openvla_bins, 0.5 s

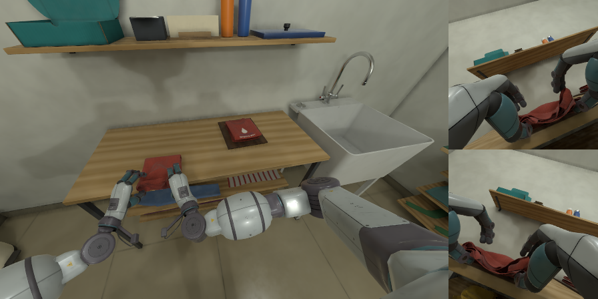R -227 126 667, -46 -13 88, -9 -98 -20, 43, tips 21 26 153, 30 89 154, 6 90 154. L -354 143 650, 12 -22 97, 10 97 21, 41, tips 22 -27 153, 30 -89 155, 6 -89 155. Base. Camera 592, 0 -73 -68

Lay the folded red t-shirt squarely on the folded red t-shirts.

129 133 129 128 128 128 65 128 132 128 128 122 128 128 122 128 128 133 129 128 128 128 55 128 123 128 128 135 128 128 135 128 128 128 128
